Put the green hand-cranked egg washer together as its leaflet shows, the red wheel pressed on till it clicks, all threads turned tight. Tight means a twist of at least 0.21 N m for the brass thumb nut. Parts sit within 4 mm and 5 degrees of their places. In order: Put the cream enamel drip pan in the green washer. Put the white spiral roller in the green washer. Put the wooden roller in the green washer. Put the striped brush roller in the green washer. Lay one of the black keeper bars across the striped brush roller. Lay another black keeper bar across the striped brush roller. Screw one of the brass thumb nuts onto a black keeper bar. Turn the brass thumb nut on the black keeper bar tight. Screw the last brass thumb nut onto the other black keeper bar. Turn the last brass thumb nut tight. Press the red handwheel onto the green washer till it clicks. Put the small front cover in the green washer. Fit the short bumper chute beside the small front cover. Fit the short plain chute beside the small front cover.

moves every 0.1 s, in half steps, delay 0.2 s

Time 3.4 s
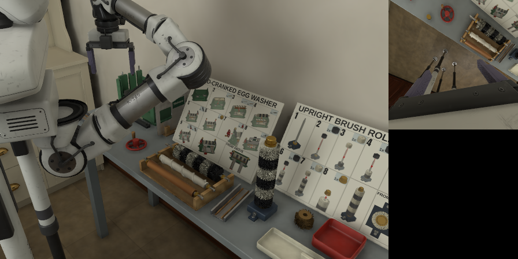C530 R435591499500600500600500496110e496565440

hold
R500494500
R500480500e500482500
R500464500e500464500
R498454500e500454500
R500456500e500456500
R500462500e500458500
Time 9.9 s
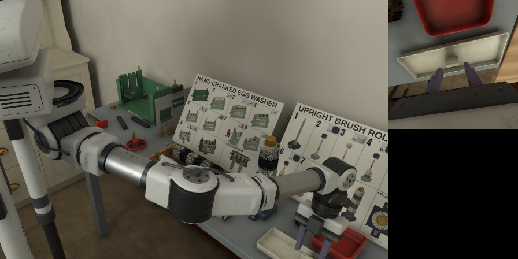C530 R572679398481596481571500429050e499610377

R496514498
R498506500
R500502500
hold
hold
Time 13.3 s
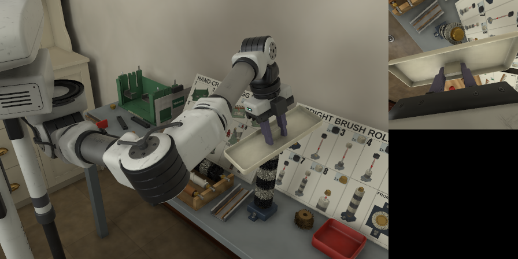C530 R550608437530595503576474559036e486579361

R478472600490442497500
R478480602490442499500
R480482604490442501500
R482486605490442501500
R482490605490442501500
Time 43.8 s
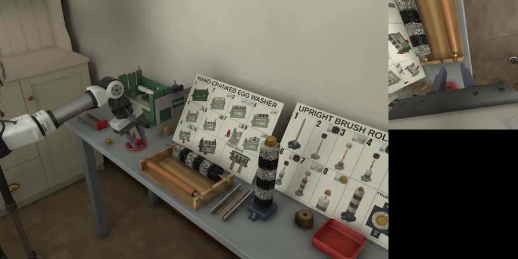C530 R453659499527595513432529432034e359621445

R557524456512498503500
R546516485
R530508505502500500500
R513502508
hold
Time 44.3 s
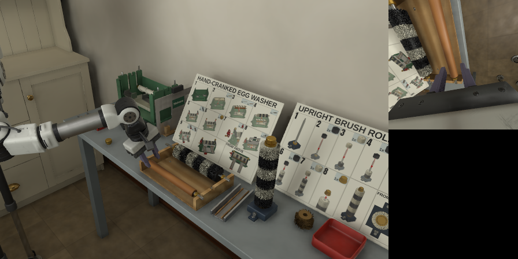C530 R466665486523594524432534435034e365622449

R500500502
hold
hold
hold
R511506493500500500508
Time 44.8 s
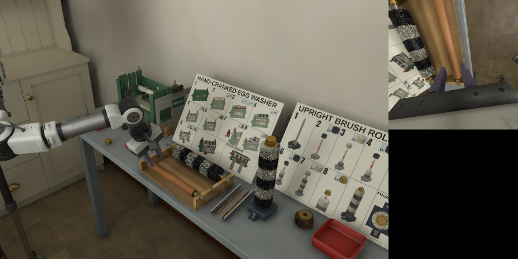C530 R467665487524594524432534435034e366622449

R522514484
R533520478
R539526472
R541536479
R536546488
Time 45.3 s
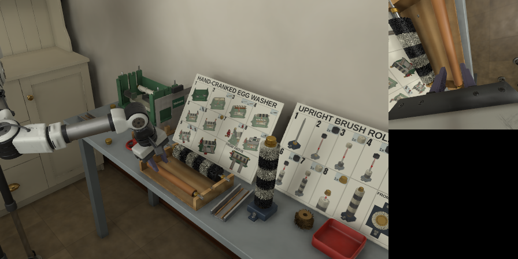C530 R473669482523594525432534435042e370622452

R524546499498500498500
R513540506
R507528507
R505516505
hold
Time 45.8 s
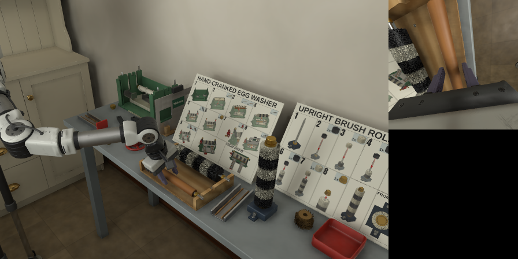C530 R479680482524594524433534434042e375626457

R500502500
hold
hold
R500500500500500500471
hold
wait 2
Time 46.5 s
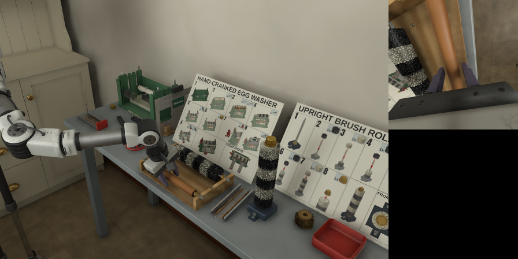C530 R479681482524594524433534434039e375626457

hold
hold
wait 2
R500482500
R500462502
R497432508498502500500e501476492
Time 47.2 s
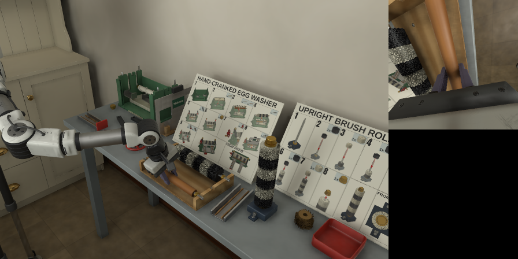C530 R479680482524594524433534434027e375625457

R494412519496502498500
R489414541491500495500
R484426565487502494500
R481436578485502494500
R480440582487502492500
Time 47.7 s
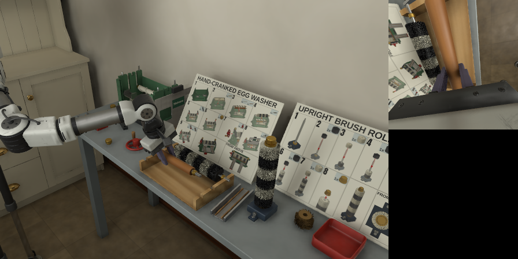C530 R477660491527595517432532433027e375617454

R478444586489502493500
R478448588491502495500
R477450590493500495500
R477452592496500496500
R475454592498500496500
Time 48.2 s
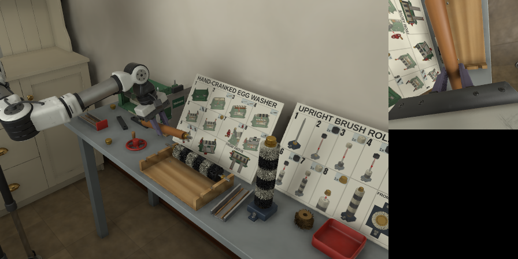C530 R471646514533594506433528431027e380608457

R475456592
R475460596
R475462598502498500500
R475462598504498500500
R475462598506498501500
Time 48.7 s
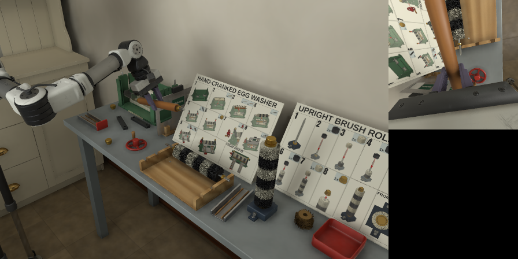C530 R464635540535593506434529431027e390601466

R475466598508498501500e536492553
R472470599510498501500
R472472601510498503500
R472474601508498503500
R472476601507498505500
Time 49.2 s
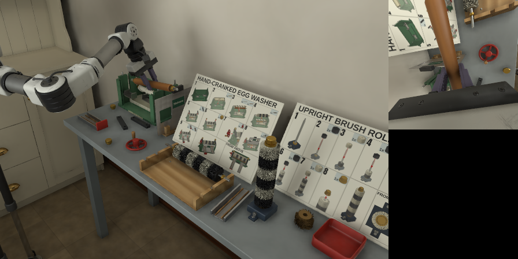C530 R457626567533593513434533432027e399598481

R472480603509498505500
R472484603509498505500
R470490603507498505500
R472496603505498505500
R472504601506498503500
